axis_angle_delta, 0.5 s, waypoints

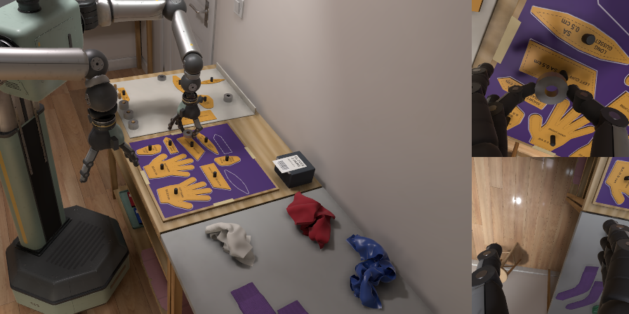R 492 -302 339, -1 0 -100, 50 87 0, 126, tips 0 -75 145, 23 74 147, 0 74 147, -23 74 147. L 491 272 80, -1 0 -100, 97 -25 -1, 37, tips 0 29 145, 23 -78 145, 0 -25 146, -23 -77 145. Base. Camera 1064 -1123 1197, -19 75 -63, 94 32 10

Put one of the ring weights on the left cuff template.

right position: -0.1 0.0 0.0
left position: 1.8 -2.4 0.0; rotation: -0.47 -0.46 -0.75 0.7; gripper: 2.2; thumb: 0.0 -1.4 -0.4; index: 0.0 0.0 0.0; middle: 0.0 2.0 -0.7; ring: 0.0 0.0 0.0
base: 0.0 0.0 0.0
